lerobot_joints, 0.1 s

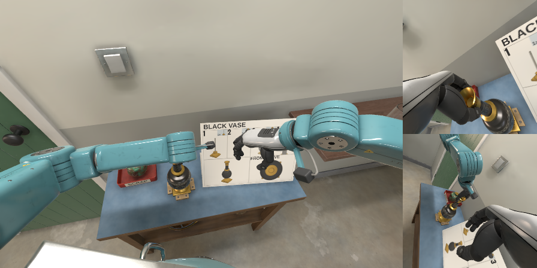R joints 75 48 -83 125 -115 56 -160, 385 -82 1084, 0 0 -100, 51 86 0, 46, tips 15 17 124, 24 77 125, 6 78 126. L joints 50 28 -75 111 18 -111 109, 426 153 974, 0 0 -100, -74 -67 0, 25, tips 16 -26 123, 24 -66 125, 6 -67 125. Torso joints 440. Base. Camera 108 11 1494, 65 10 -76, 15 -99 0
{"right_j1.pos": 75.3, "right_j2.pos": 47.6, "right_j3.pos": -83.2, "right_j4.pos": 124.9, "right_j5.pos": -115.3, "right_j6.pos": 56.2, "right_j7.pos": -159.7, "right_grip.pos": 48, "right_thumb_x.pos": 14.7, "right_thumb_y.pos": 16.7, "right_thumb_z.pos": 124.1, "right_index_x.pos": 24.0, "right_index_y.pos": 77.2, "right_index_z.pos": 125.4, "right_middle_x.pos": 6.5, "right_middle_y.pos": 77.7, "right_middle_z.pos": 125.7, "left_j1.pos": 49.8, "left_j2.pos": 28.1, "left_j3.pos": -74.6, "left_j4.pos": 110.8, "left_j5.pos": 17.9, "left_j6.pos": -111.3, "left_j7.pos": 108.8, "left_grip.pos": 26, "left_thumb_x.pos": 16.1, "left_thumb_y.pos": -26.4, "left_thumb_z.pos": 123.5, "left_index_x.pos": 23.6, "left_index_y.pos": -66.0, "left_index_z.pos": 125.4, "left_middle_x.pos": 6.2, "left_middle_y.pos": -67.5, "left_middle_z.pos": 125.0, "t1.pos": 440.3, "forward.pos": 0.0, "left.pos": 0.0, "turn_left.pos": 0.0}

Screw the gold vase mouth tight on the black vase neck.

{"right_j1.pos": 75.3, "right_j2.pos": 47.5, "right_j3.pos": -83.2, "right_j4.pos": 124.8, "right_j5.pos": -115.3, "right_j6.pos": 56.3, "right_j7.pos": -159.7, "right_grip.pos": 48, "right_thumb_x.pos": 14.8, "right_thumb_y.pos": 17.2, "right_thumb_z.pos": 124.2, "right_index_x.pos": 23.9, "right_index_y.pos": 77.3, "right_index_z.pos": 125.3, "right_middle_x.pos": 6.4, "right_middle_y.pos": 77.7, "right_middle_z.pos": 125.7, "left_j1.pos": 51.0, "left_j2.pos": 34.8, "left_j3.pos": -77.3, "left_j4.pos": 116.2, "left_j5.pos": 17.9, "left_j6.pos": -99.2, "left_j7.pos": 97.6, "left_grip.pos": 11, "left_thumb_x.pos": 18.1, "left_thumb_y.pos": -58.4, "left_thumb_z.pos": 111.5, "left_index_x.pos": 21.6, "left_index_y.pos": -47.0, "left_index_z.pos": 118.4, "left_middle_x.pos": 5.2, "left_middle_y.pos": -49.5, "left_middle_z.pos": 117.0, "t1.pos": 440.4, "forward.pos": -0.1, "left.pos": 0.2, "turn_left.pos": 0.0}
